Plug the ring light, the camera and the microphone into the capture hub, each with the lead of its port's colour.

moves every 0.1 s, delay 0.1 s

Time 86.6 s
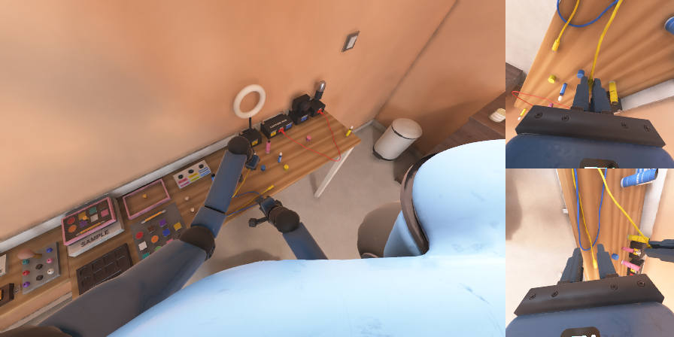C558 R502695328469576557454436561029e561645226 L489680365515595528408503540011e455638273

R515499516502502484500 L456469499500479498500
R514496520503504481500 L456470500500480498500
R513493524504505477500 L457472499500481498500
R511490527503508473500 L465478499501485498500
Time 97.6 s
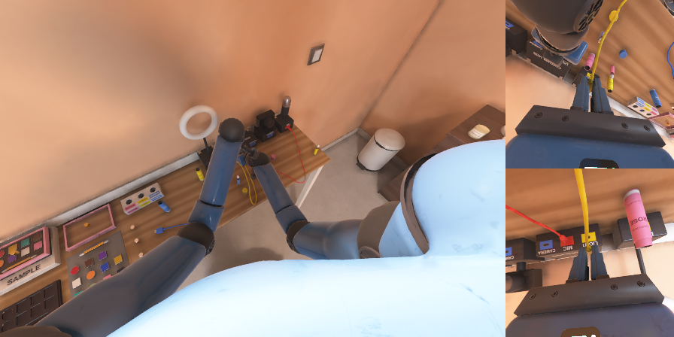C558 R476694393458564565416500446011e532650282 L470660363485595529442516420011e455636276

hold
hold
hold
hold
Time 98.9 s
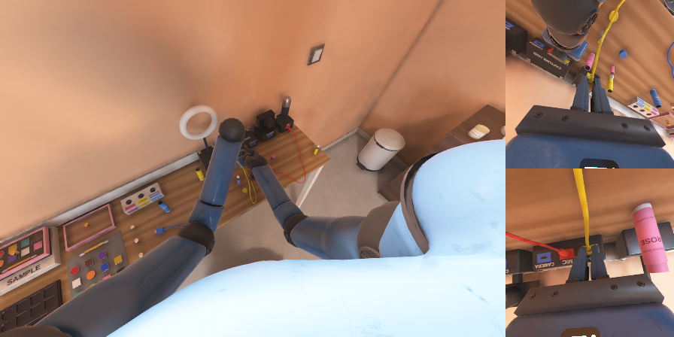C558 R474704396458564564416500446011e530648286 L470660363485595529442516420011e456636276

R496500505
R497500505
R496500506
R495499507
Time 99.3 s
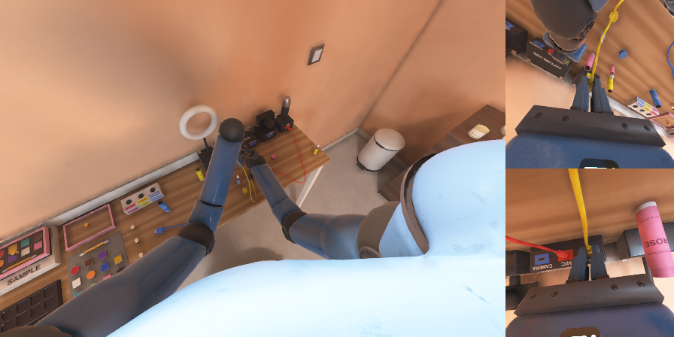C558 R473704398458564565416500446011e528647289 L470660363485595529442516420011e455636276

R494498509
R493498511
R493497512
R492495513
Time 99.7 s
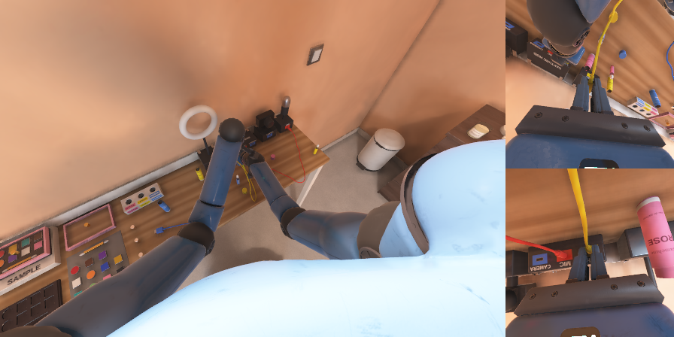C557 R471704400459565564416500446011e527646292 L470660363485594529442516420011e455636277

hold
R492495513
hold
hold
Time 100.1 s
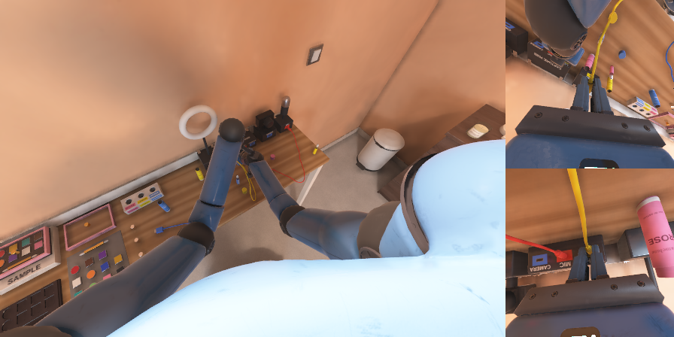C557 R471704400460567562416500446011e526646294 L470660364485594529442516420011e455636277

R495496508
R497497503
R499498500
R500499498
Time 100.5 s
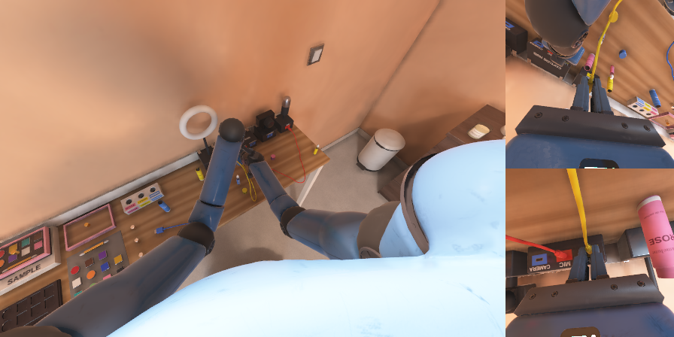C558 R472704399459566563416500446011e527646291 L470660363485595529442516420011e455636276

R500499497
R500499496 L500499499
hold
hold
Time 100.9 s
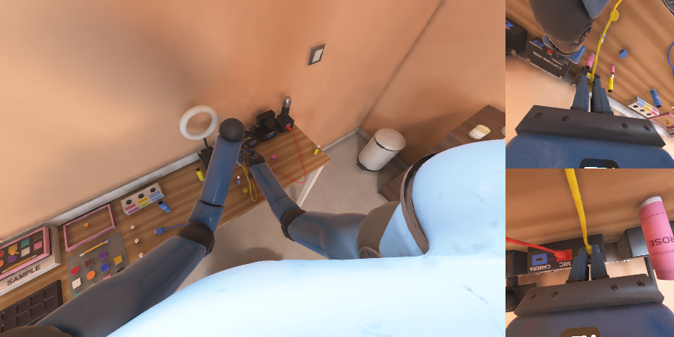C558 R472704399459564565416500446011e528647289 L470660363485595529442515420011e456636276

R500499499500500500500 B500500500
hold
hold
hold
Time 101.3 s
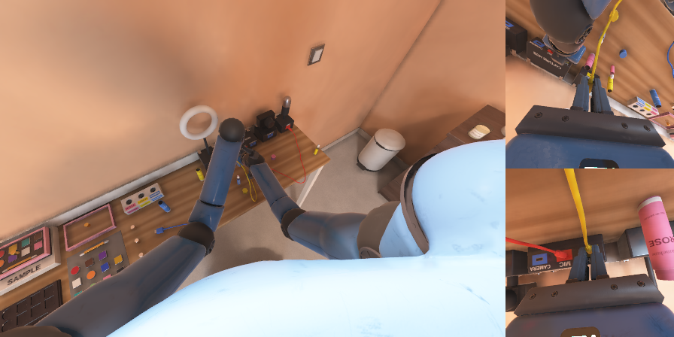C558 R472704399459564565416500446011e527647290 L470660363485595529442516420011e455636276

R500500500
hold
hold
hold
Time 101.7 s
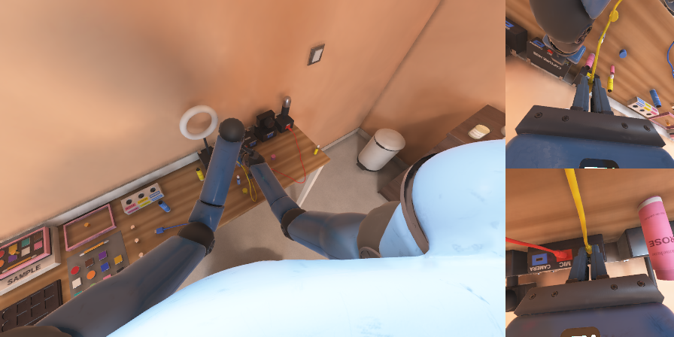C558 R472704399459564565416500446011e527647290 L470660363485595529442516420011e455636276

R500500500500500500515
hold
hold
hold
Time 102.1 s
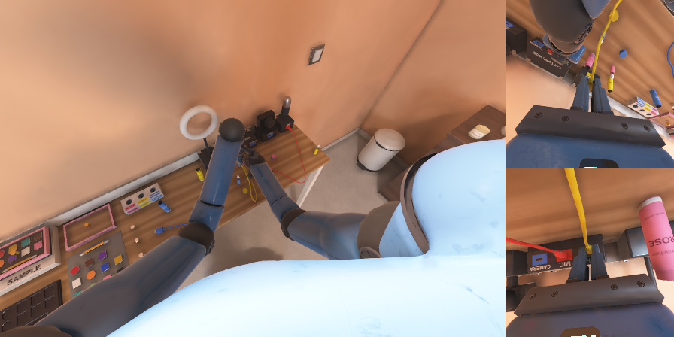C558 R472704399459564565416500446015e528647290 L470660363485595529442516420011e455636276

hold
hold
hold
hold
R503492495 L495503500501503500500
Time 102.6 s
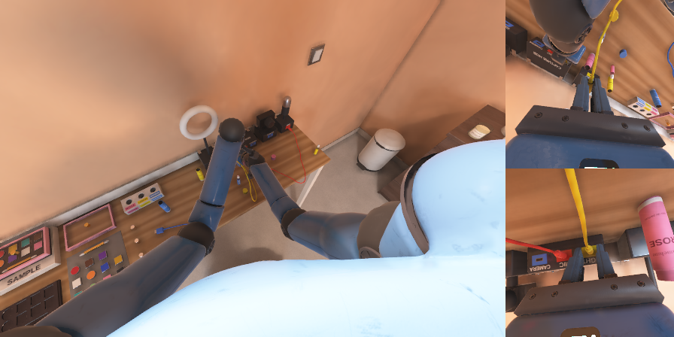C558 R472705399459564565416500446026e528647290 L470660363485595529442516420011e455636276

R505484491 L488507501502505501500
R506478492 L480512501505508502500
R507472496 L473517501507512502500
R509467506500501500500 L467522503506514502500
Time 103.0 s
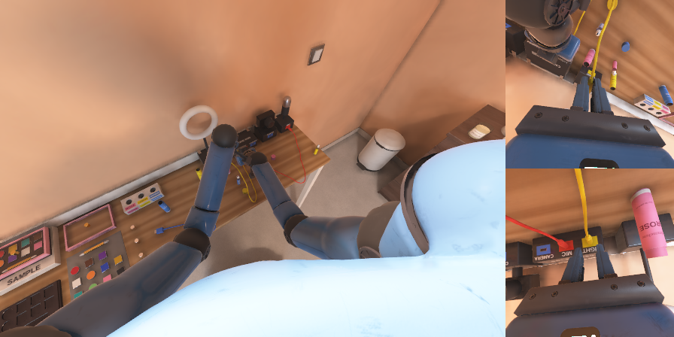C558 R474697396459564565416500446026e529648286 L463665364487593535434518427011e452639273

R510465513 L467525506504515501500
R511466512500501500500 L476529511499514500500
R511472505499501500500 L487531516494511499500
R509477501 L495530519495507499500
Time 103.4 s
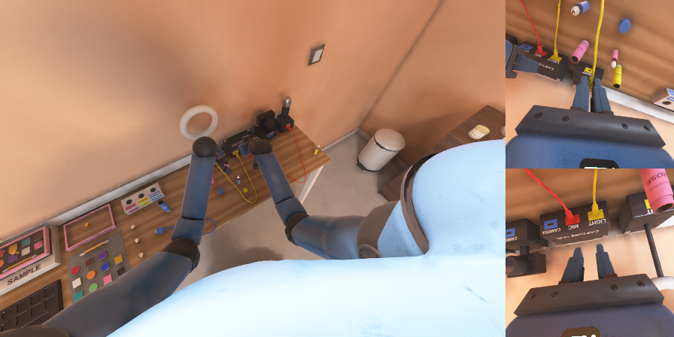C558 R479682400460564565415500448026e531648287 L452677367495592539420519444011e445643267

R507482500500501500500 L498527518497503499500
R505488499 L499520514499501500500
R503492499 L500513509
R501495499 L500506504
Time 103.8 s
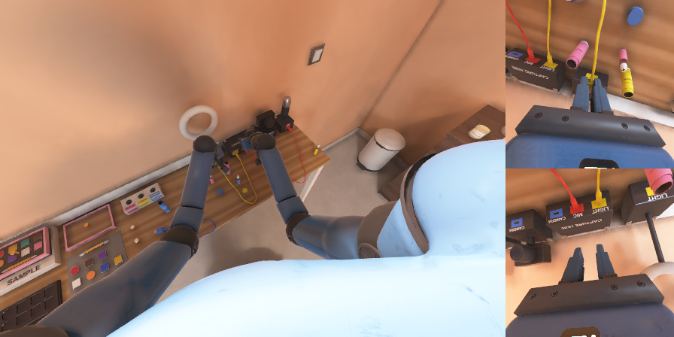C558 R482675400461564565414500448026e531648287 L450687374497594535417517447011e444639274

R500498500
hold
hold
L500508501
L499516502
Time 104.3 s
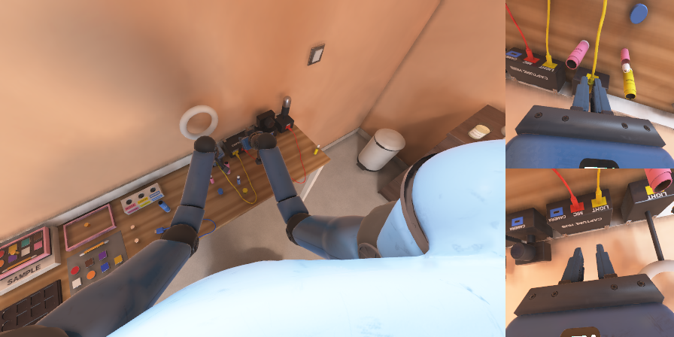C558 R482675400461564565414500448026e532648287 L450688375497594535417517447011e444639275

L498519503
L497520503
L498520503
L498519503
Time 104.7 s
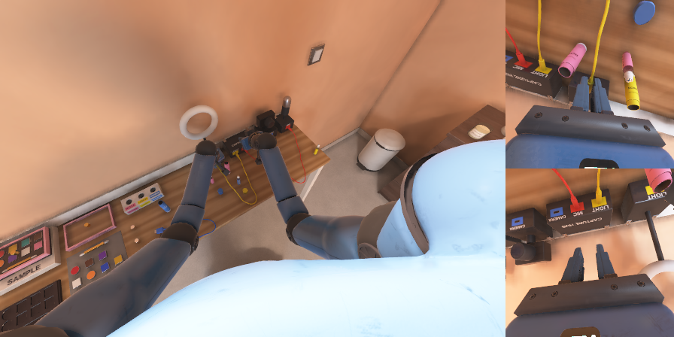C558 R482675400461564566414500448026e532648287 L449697376497594535417517447011e444638276

L499517503
L499515502
L499510502
L498506503
